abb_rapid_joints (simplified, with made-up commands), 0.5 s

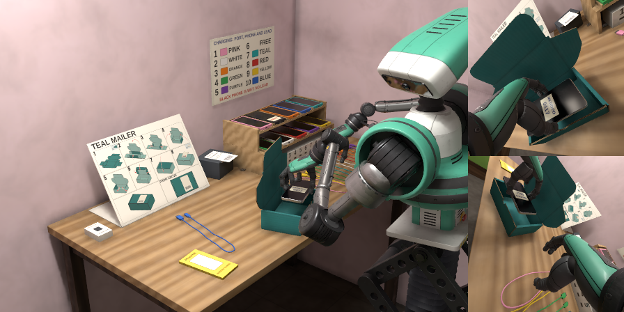R joints 24 83 -30 116 93 -42 -29, 456 -281 132, 14 1 -99, 64 77 10, 63, tips 15 8 124, 24 85 125, 7 86 125, -10 40 66, -22 39 59. L joints 41 6 -57 108 -4 -110 68, 446 -35 116, 3 2 -100, -96 -27 -3, 69, tips 15 -7 124, 23 -90 125, 6 -91 125, -10 -43 56, -22 -41 51. Torso joints 279. Base. Camera -419 1414 921, 57 -73 -38, -79 -61 -2
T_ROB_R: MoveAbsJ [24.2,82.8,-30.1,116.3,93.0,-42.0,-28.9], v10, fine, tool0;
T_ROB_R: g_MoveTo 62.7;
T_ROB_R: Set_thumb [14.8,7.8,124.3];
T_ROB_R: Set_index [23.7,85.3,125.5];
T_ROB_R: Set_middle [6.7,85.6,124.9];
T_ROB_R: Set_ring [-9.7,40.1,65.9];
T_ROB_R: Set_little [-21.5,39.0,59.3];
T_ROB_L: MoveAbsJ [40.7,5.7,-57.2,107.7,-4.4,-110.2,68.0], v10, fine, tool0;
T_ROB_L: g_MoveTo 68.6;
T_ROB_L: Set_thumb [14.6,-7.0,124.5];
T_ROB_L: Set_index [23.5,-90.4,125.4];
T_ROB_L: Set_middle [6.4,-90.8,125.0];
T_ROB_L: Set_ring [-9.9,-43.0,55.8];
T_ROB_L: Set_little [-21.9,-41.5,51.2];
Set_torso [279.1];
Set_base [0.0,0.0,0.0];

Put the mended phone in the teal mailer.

T_ROB_R: MoveAbsJ [24.2,82.8,-30.0,116.3,92.9,-42.0,-28.8], v10, fine, tool0;
T_ROB_R: g_MoveTo 62.2;
T_ROB_R: Set_thumb [14.9,7.8,124.3];
T_ROB_R: Set_index [23.9,85.4,125.5];
T_ROB_R: Set_middle [6.8,85.7,124.9];
T_ROB_R: Set_ring [-9.7,40.2,65.8];
T_ROB_R: Set_little [-21.4,38.9,59.4];
T_ROB_L: MoveAbsJ [38.9,7.2,-57.2,104.5,-4.6,-104.7,68.4], v60, fine, tool0;
T_ROB_L: g_MoveTo 53.6;
T_ROB_L: Set_thumb [15.5,-31.2,122.2];
T_ROB_L: Set_index [23.5,-79.5,125.6];
T_ROB_L: Set_middle [6.4,-79.1,124.1];
T_ROB_L: Set_ring [-10.1,-43.3,55.6];
T_ROB_L: Set_little [-21.5,-41.5,51.1];
Set_base [0.0,0.1,0.0];
